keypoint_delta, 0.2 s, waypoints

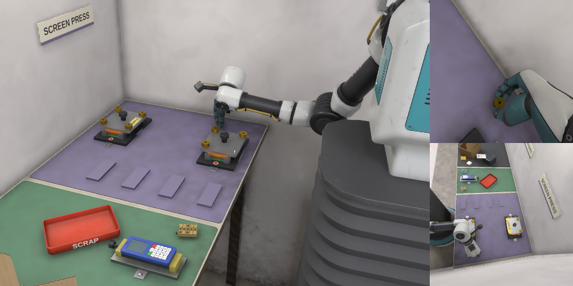R 43 665 1298, 0 100 0, -14 0 99, 18, tips 15 29 124, 24 62 126, 6 62 125, -10 40 59, -21 40 54. Base. Camera 687, 2 50 87, 100 -4 0

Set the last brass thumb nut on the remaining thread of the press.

R501469494499500514501500484t502512497i499494498m500497499r500501498l500501499 B500500500
